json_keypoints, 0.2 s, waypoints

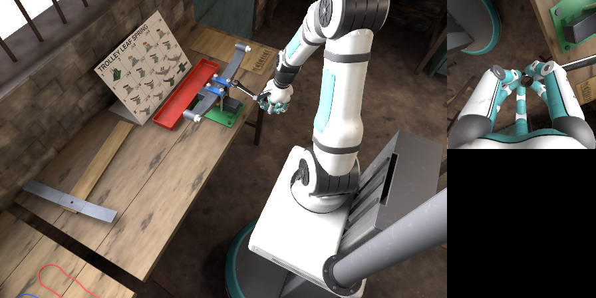R 308 -338 1011, 10 -3 -99, 6 -100 4, 19, tips 0 -14 145, 23 -8 145, 13 20 146, -9 10 145, -12 -4 146. Base. Camera 123 423 1923, 25 -47 -85, -89 -46 0
{"arm": {"points": [296.0, -333.8, 1130.5, 307.1, -318.6, 1010.5, 309.3, -357.1, 1012.0], "thumb": [0.0, -14.2, 144.7], "index": [22.9, -8.0, 145.4], "middle": [13.4, 20.3, 145.6], "ring": [-8.7, 10.2, 144.9], "little": [-11.6, -3.8, 145.5]}, "base": [0.0, 0.0, 0.000]}

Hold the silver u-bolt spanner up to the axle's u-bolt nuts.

{"arm": {"points": [300.2, -333.9, 1129.7, 313.2, -325.7, 1010.1, 314.7, -349.7, 1011.0], "thumb": [2.0, -4.2, 139.3], "index": [-2.1, 6.1, 127.4], "middle": [0.4, -6.7, 126.6], "ring": [6.1, 2.6, 136.5], "little": [-1.7, -2.1, 139.8]}, "base": [0.0, -0.2, 0.000]}
